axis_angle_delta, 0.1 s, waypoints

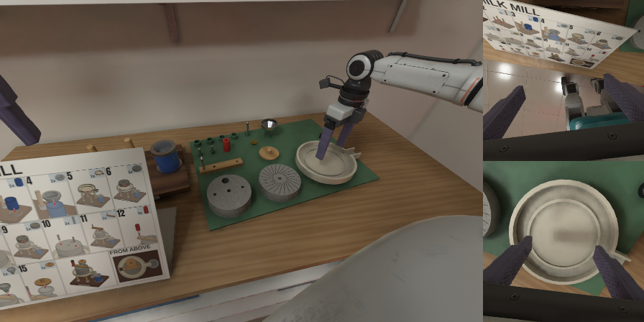R 419 -545 89, 0 0 -100, 10 -100 0, 100. L 416 146 373, 0 0 -100, 0 -100 0, 128. Base. Head -30 43. Camera 142 -41 494, 63 -37 -68, -50 -87 0

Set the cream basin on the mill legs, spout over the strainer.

right position: 0.0 0.0 -2.0; rotation: -0.52 -0.70 -0.49 0.5
left position: 0.0 -0.1 0.1
head: 0.5 0.0
